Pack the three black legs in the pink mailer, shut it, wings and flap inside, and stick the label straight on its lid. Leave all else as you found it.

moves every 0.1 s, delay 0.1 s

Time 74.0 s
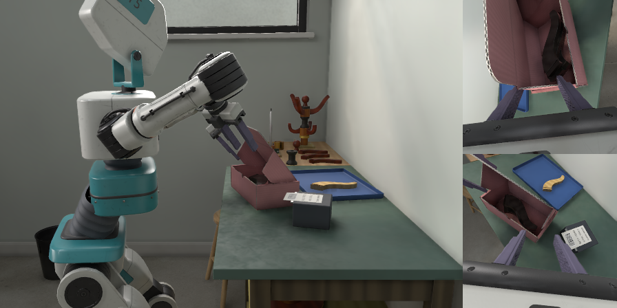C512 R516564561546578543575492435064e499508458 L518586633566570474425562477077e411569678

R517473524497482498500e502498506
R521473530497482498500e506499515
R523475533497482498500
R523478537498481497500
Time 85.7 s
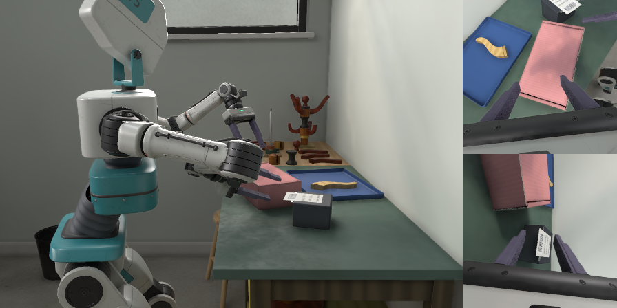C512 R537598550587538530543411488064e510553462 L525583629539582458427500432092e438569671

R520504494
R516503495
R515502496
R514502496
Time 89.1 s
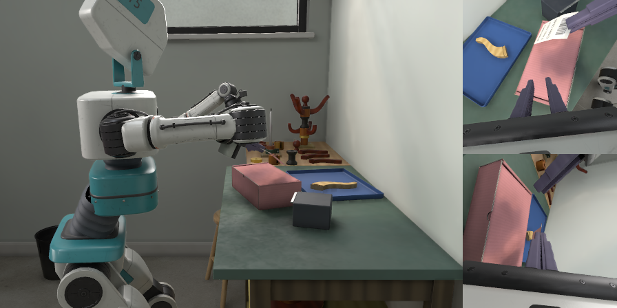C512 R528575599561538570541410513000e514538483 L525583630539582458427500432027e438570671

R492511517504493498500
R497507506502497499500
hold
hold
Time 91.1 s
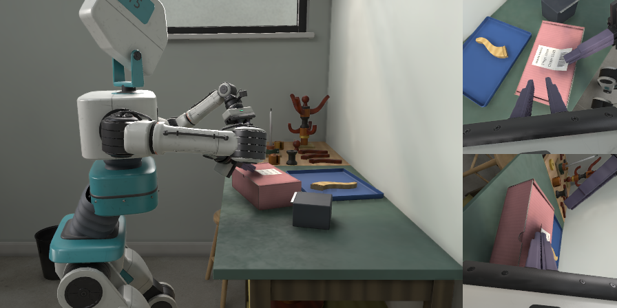C512 R522595603551546573551416517000e514549485 L525583629539582458427500432027e438570671

hold
hold
R499500500500499501513
hold
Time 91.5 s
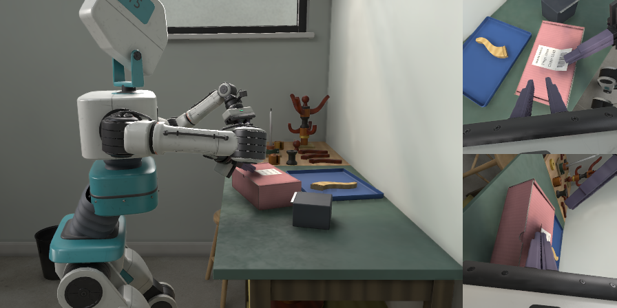C512 R522596603551546573552416517000e514549485 L525583629539582458427500432027e438570671

R500499500500500500500
hold
hold
hold
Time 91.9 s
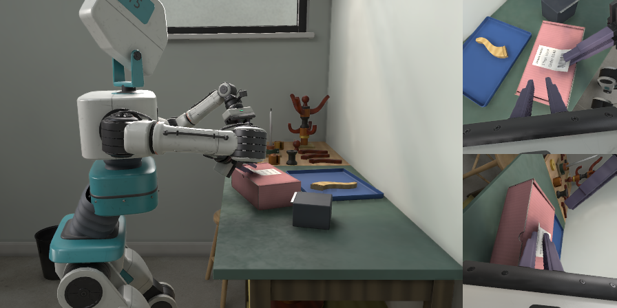C512 R522595603551546573552416517013e514549485 L525583629539582458427500432027e438570671

R497498499
R491493496
R488487490
R490485484
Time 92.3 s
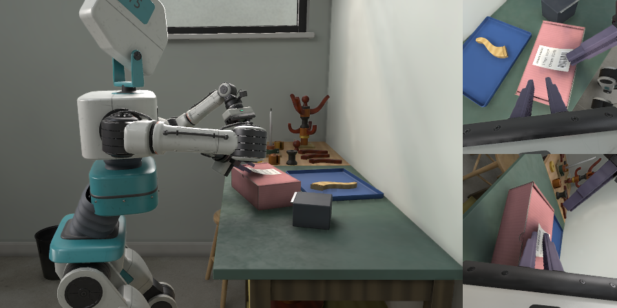C512 R519592601551546573552416517013e514547484 L525583629539582458427500432027e438570671

R495482475e499484476 L504502494
R501478464e495480461 L510505483e504501498
R504479460e491481455 L515509471e518506488
R504482466 L519514463e524512482
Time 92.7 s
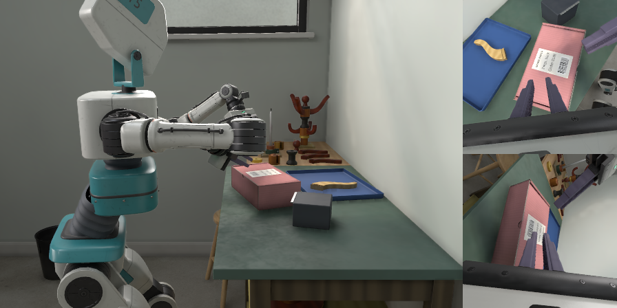C512 R518584586551546573552416517013e512540469 L529585623539582458427500432027e442571669

R503488478 L522516460
R501495491 L523513460500499500500
L518513467
L510517481
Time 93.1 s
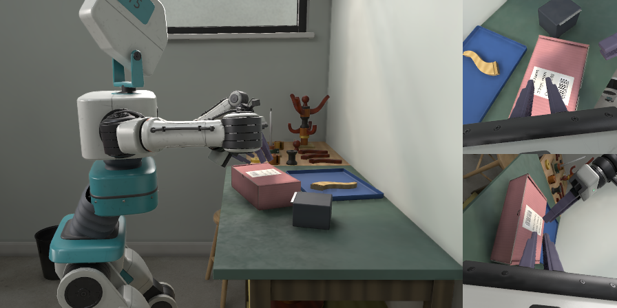C512 R519580581551546573552416517013e510538462 L537591607539582459427500432027e451574662

L504518493
L501516499
L495508499
L487494496
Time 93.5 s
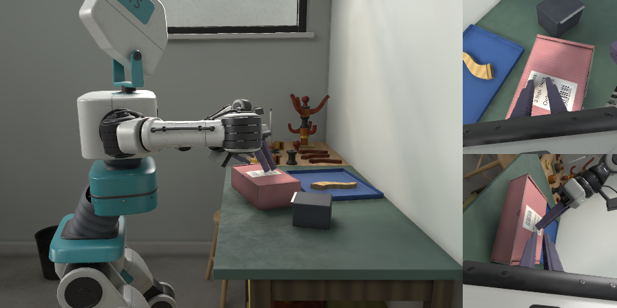C512 R519581581551546573552416517013e510538462 L538597604539582459427500431027e452578659

L481490494
L479496493
L483505495
L491511497
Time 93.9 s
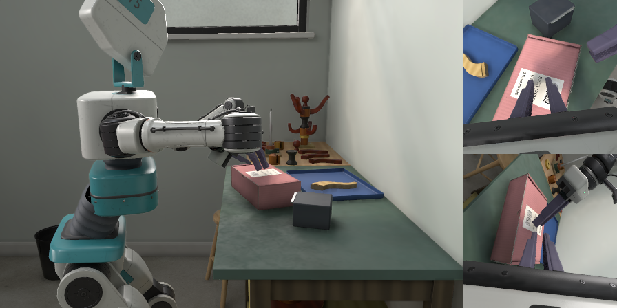C512 R519580581551546573552416517013e510538462 L530596601539582459428500431027e448579661

L497504499
L498488501
L495472506
L488464513
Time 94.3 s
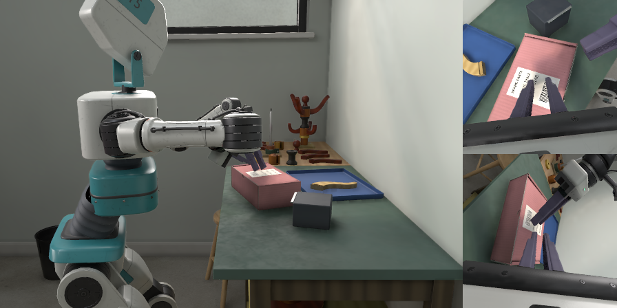C512 R519581581551546573552416517013e510538462 L529594602539582459427500431027e447578662

L482464520
L478467525
L479473524
L482479519
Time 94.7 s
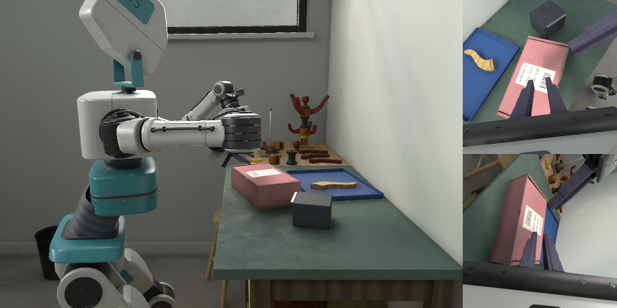C512 R519580581551546573552416517013e510538462 L520577612540582459428500431027e443570669

L488487512
L495494505
L500499502
hold
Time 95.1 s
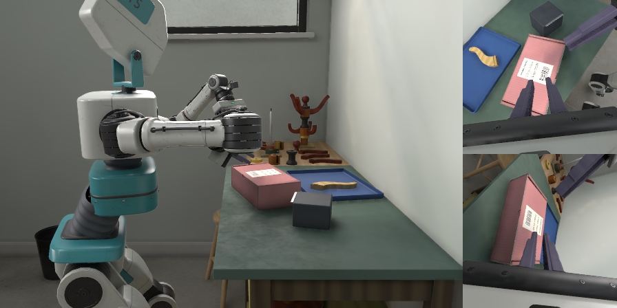C512 R519581581551546573552416517013e510538462 L517574615539582459427500431027e441568670

hold
hold
R503490493500500500540 L498490507500500500540
R505480486500500500540 L495480514500500500540
R505476483500500500540 L494477516500500500540e495483508
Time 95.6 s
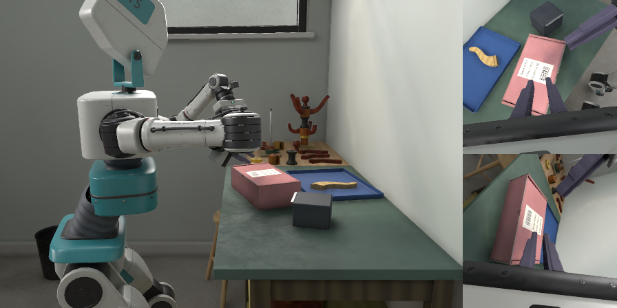C512 R520578579551546573552416517013e508535458 L516571617539582459427500431027e441566671

R505479485500500500540 L495480514500500500540e493481509
R503487491500500500540 L497487509500500500539e495487506
R501496497500500500527
hold
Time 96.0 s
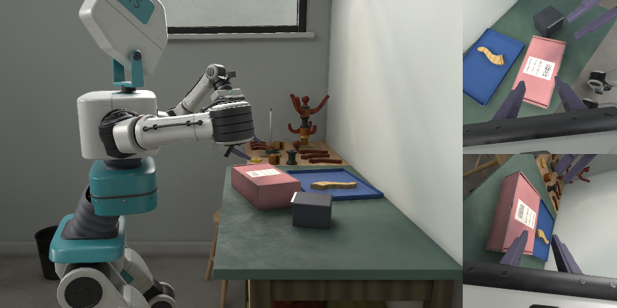C512 R521570573551546573552416517053e505531452 L514564622539582459427500431067e439560674

hold
hold
hold
hold
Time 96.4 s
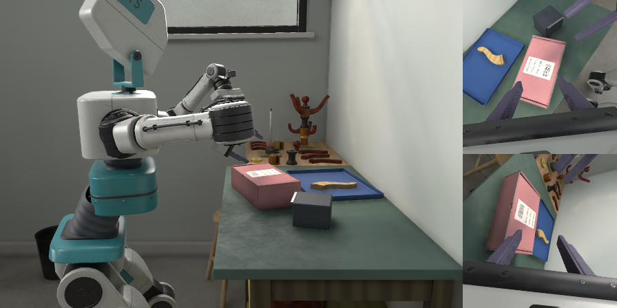C512 R521570573551546573552416517080e505531452 L514564622539582459427500431080e439560674

hold
hold
hold
hold
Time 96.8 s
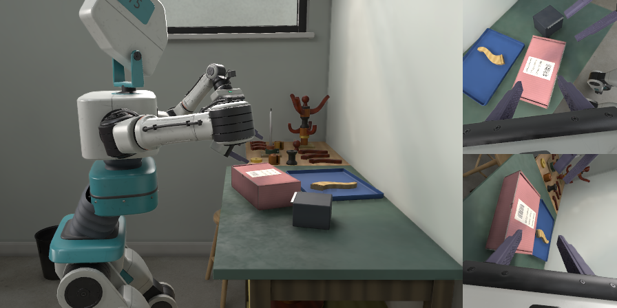C512 R521570573551546573552416517080e505531452 L514564622539582459427500431080e439560674

hold
hold
hold
hold
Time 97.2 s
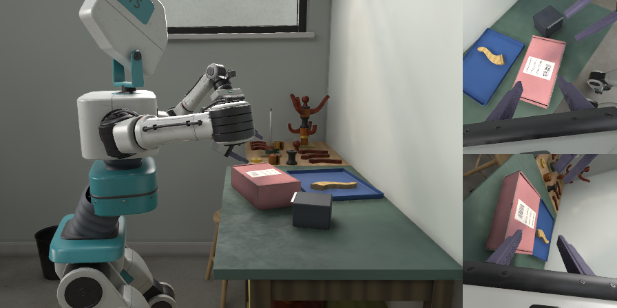C512 R521571573551546573552416517080e505531452 L514564622539582459427500431080e439560674

done
